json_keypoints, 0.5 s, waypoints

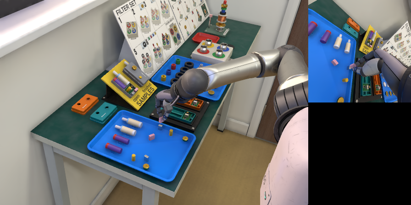R 398 -316 70, 0 1 -100, 79 -61 0, 0, tips 12 32 104, 14 48 105, 6 37 57, -9 35 51. Base. Camera 259 443 697, 17 -78 -60, -96 -26 6
{"arm": {"points": [398.0, -317.0, 190.1, 390.5, -309.6, 70.1, 406.4, -321.8, 70.1], "thumb": [12.5, 31.7, 104.3], "index": [13.7, 48.0, 105.2], "middle": [5.6, 36.6, 57.5], "ring": [-8.5, 34.6, 50.8]}, "base": [0.0, 0.0, 0.000]}

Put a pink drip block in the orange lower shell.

{"arm": {"points": [307.0, -449.9, 189.4, 298.0, -446.4, 69.4, 317.2, -452.2, 69.5], "thumb": [13.7, 36.7, 102.6], "index": [14.3, 43.4, 103.5], "middle": [5.6, 36.6, 57.6], "ring": [-8.5, 34.2, 51.1]}, "base": [0.0, -0.2, 0.000]}
